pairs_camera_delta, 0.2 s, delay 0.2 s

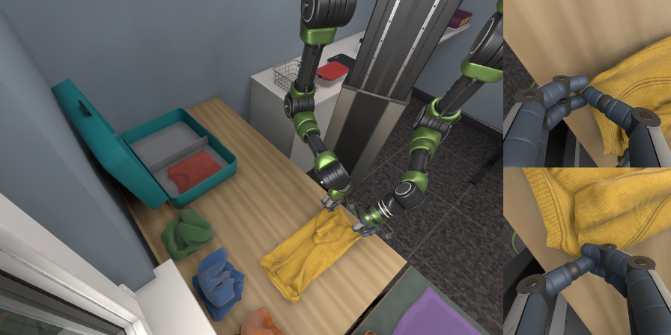R 318 157 1043, -8 66 75, -93 21 -29, 0, tips 0 0 139, 12 2 143, -12 8 145. L 412 241 975, -6 65 76, -99 8 -15, 0, tips 0 3 139, 12 -7 144, -12 -6 144. Base. Camera 942, 3 -64 -77

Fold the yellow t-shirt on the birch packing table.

R: position x=-11 y=-21 z=-40 rotation rx=-10.6 ry=-9.0 rz=+8.8 thumb thumb_x=+0 thumb_y=+18 thumb_z=-11 index index_x=+0 index_y=-15 index_z=-8 middle middle_x=+0 middle_y=-22 middle_z=-12 | L: position x=-12 y=-20 z=-40 rotation rx=-6.2 ry=-7.2 rz=+3.6 thumb thumb_x=+0 thumb_y=-19 thumb_z=-11 index index_x=+0 index_y=+20 index_z=-10 middle middle_x=+0 middle_y=+18 middle_z=-10 | base forward=+0 left=+0 turn_left=+0.0
